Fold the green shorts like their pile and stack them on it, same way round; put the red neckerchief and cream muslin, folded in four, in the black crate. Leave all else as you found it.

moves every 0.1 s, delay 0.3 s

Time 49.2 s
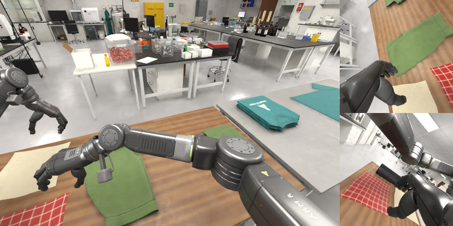C536 R425605301459591489413458474060t515509624i521584626m504584625r488584622l473587609e541574298 L377605357466591475427458446070t514496625i521411626m504411625r487410622l472409609e385571286 E509536

hold
hold
B500500501
R501498499 B499503510
B498508527
B497514544
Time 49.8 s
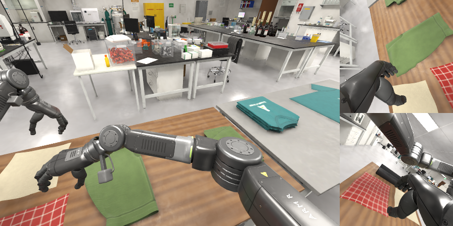C536 R425606301459591488413457475060t515509624i521584626m504584625r488584622l473587609e541575298 L377605357466591475427458446070t515496625i521411626m504411625r487410622l472409609e385572286 E509536

R497499497501500500500 B496518556
B495520561
B495518558
B496515550
L506496499500500501500 B497511536
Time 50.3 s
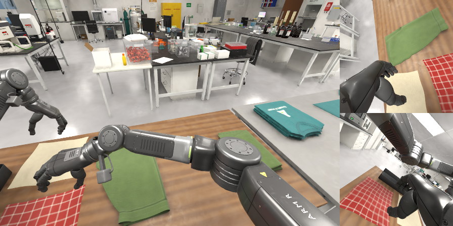C536 R424606301459590488413457475060t515509624i521584626m504584625r488584622l473587609e537575298 L376605357466591475427458446070t515496625i521411626m504411625r487410622l472409608e382572283 E509536

B499505517
hold
L503498500
hold
hold
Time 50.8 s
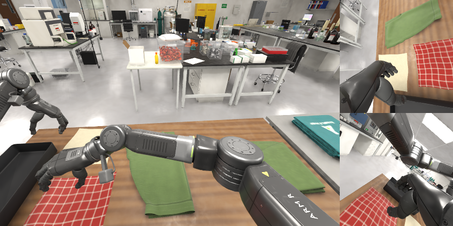C536 R426606301459591489413458474060t515509624i521584626m504584625r488584622l473587609e543575299 L378605357466591475427458446070t515496625i521411626m504411625r487410622l472409608e386572287 E509536

hold
hold
hold
hold
R507500502500502500500t500499500i500502500m500501500r500502500l500502500 L506500499501499500500t500502500i500497500m500497500r500497500l500497499
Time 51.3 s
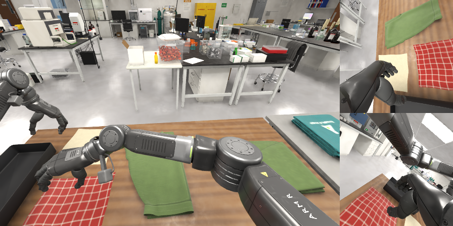C536 R425606301459590488413457474060t515509624i521584626m504584625r488584622l473587609e541575298 L377605357466591475427458446070t515496625i521411626m504411625r487410622l472409608e385572286 E509536

R513503506500504499500t500493500i500507500m500507500r500508500l500506499 L509502499501498499500t500506500i500494500m500494500r500494500l500495498
R522506512500507497500t500489500i500510500m500511500r500511500l500508498 L515505500502496498500
R528507516500510497500i500508500l500506498 L520506501502495498500
R535510521500512496500 L525509502503494498500
R538512523500514496500l500502499 L528511502503494497500
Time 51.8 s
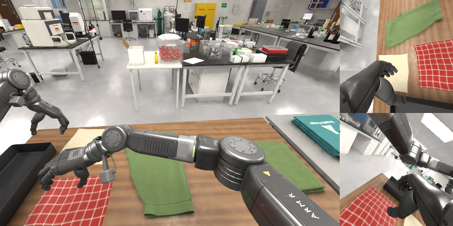C536 R427607303459591489412458477064t515507624i521587626m504587625r488587622l472590609e543575299 L378606357467591475428459445075t514498625i521408626m504408625r487407622l472406607e385572285 E509536

R539514525499514495500e532493502 L530513502503493496500
R538514525500514495500e530503499 L530513502503493496500
R537514525500515495500e528504498 L530513502504493497500
R536515524500515495500e524496499 L530514502504493497500
R535515525500515495500 L529515502503493497500
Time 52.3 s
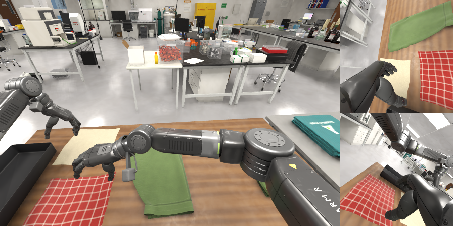C536 R443612314464593497407464496082t515498624i521595626m504595625r488595622l473595607e559570301 L390611359473593476432464436082t514502625i521405626m504405625r487404622l472404607e384577283 E509536

R534515524500514495500 L529515502503493496500
R534516525500515495500 L530516503503493496500
R533517524499515495500 L529516503504492497500
R531516524499515495500 L529516503504492497500
R530516525499515495500 L530516502504492497500
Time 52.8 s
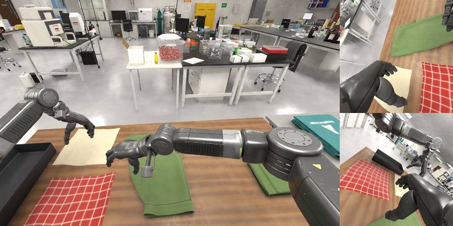C536 R463621328473596505406473522082t515498624i521595626m504595625r488595622l473595607e574568300 L406620361482596479439473426082t514502625i521405626m504405625r487404622l472404607e384584281 E509536

R529517524499515496500 L530517502504493497500
R529518524499515496500 L529517502504493498500
R528519524498515496500e504506498 L530518503504492498500
R527519525498515496500 L530519503504492498500
R526519525498515497500 L530519503504492498500
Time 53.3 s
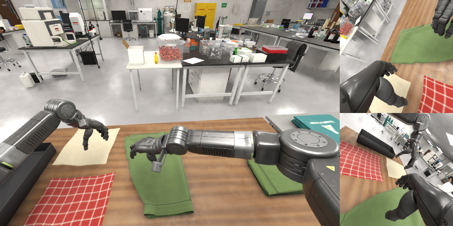C536 R478630341482598509414480546082t515498624i521595626m504595625r488595622l473595607e579570298 L421629363490598483448480417082t514502625i521405626m504405625r487404622l472404607e387590280 E509536

R525519524497516497500 L529520502504492498500
R524520524497516497500 L530520503504492498500
R523520524497516497500 L530522503504491499500
R522521523497515497500 L530522503504491499500
R522521523497516498500 L529523502504492499500
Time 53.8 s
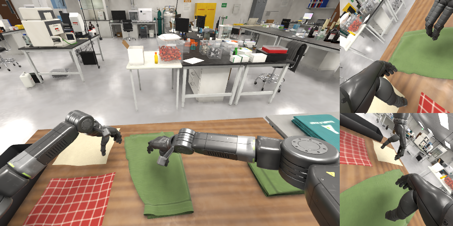C536 R491640354491599508428488568082t515498624i521595626m504595625r488595622l473595607e580575297 L435639365495599489460488409082t514502625i521405626m504405625r487404622l472404607e392598280 E509536

R521522523497516498500e486509501 L529523502505492499500
R520522523497516498500 L529523503505491499500
R517520521497514497500 L527522503504492499500
R515518518498512498500 L524519503503493499500
R511513514499509498500 L518514501503495499500
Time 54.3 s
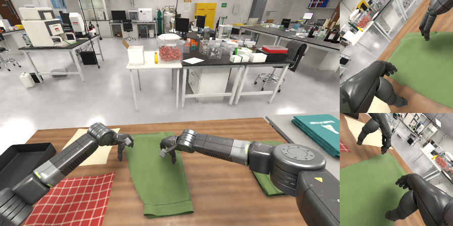C536 R502652366497600503449495586082t515498624i521595626m504595625r488595622l473595607e574580297 L450651367498600495474495404082t514502625i521405626m504405625r487404622l472404607e401608281 E509536

R508510509499507499500 L513510500502497500500
R504504504 L507505499501498500500
L503501499
hold
hold
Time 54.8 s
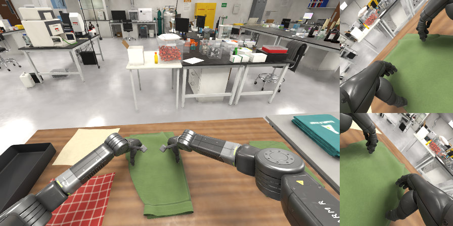C536 R508660374500600500465500594082t515498624i521595626m504595625r488596622l473595607e567584297 L459660369500600499483499401082t514502625i521405626m504405625r487404622l472404607e408614281 E509536

E499508
E496530
E492556
E489572
E490565
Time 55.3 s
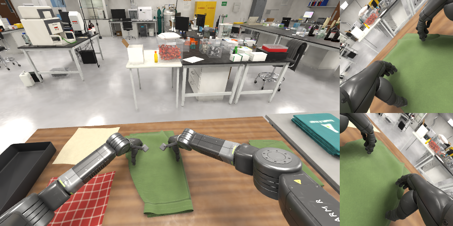C538 R507659374500600500464500593082t515498624i521595626m504595625r488596622l473595607e567583297 L459659369500600500484500401082t514502625i521405626m504405625r487404622l472404607e408613281 E508538

hold
hold
hold
hold
hold
